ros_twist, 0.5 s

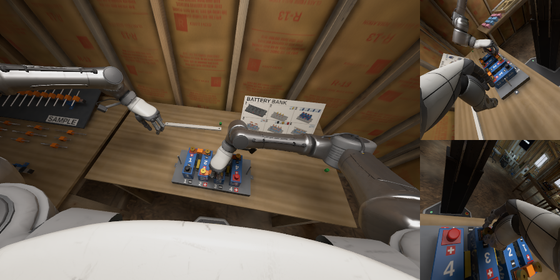R 381 -16 128, 1 -1 -100, -80 61 -1, 12, tips 16 35 134, 30 63 134, 5 63 134, -11 44 64. L 506 300 262, 0 -1 -100, 20 98 -1, 28, tips 15 -28 134, 26 -72 135, 7 -73 135, -11 -44 71. Base. Head 5 55. Camera 129 9 760, 57 5 -82, 9 -100 0

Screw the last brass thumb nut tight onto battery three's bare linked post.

right_twist: {linear: {x: 0.001, y: -0.001, z: 0.000}, angular: {x: 0.00, y: 0.00, z: -1.92}}
right_gripper: {position: 0.001}
right_thumb: {thumb_x: -0.007, thumb_y: -0.058, thumb_z: 0.031}
right_index: {index_x: 0.004, index_y: 0.028, index_z: 0.012}
right_middle: {middle_x: 0.001, middle_y: 0.028, middle_z: 0.015}
right_ring: {ring_x: 0.000, ring_y: 0.004, ring_z: -0.005}
left_twist: {linear: {x: 0.000, y: -0.001, z: 0.000}, angular: {x: 0.00, y: 0.00, z: 0.00}}
left_gripper: {position: 0.028}
left_thumb: {thumb_x: 0.000, thumb_y: 0.000, thumb_z: 0.000}
left_index: {index_x: 0.000, index_y: 0.000, index_z: 0.000}
left_middle: {middle_x: 0.000, middle_y: 0.000, middle_z: 0.000}
left_ring: {ring_x: 0.000, ring_y: 0.000, ring_z: 0.000}
cmd_vel: {linear: {x: 0.000, y: 0.000}, angular: {z: 0.000}}
head: {pan: 0.00, tilt: 0.00}
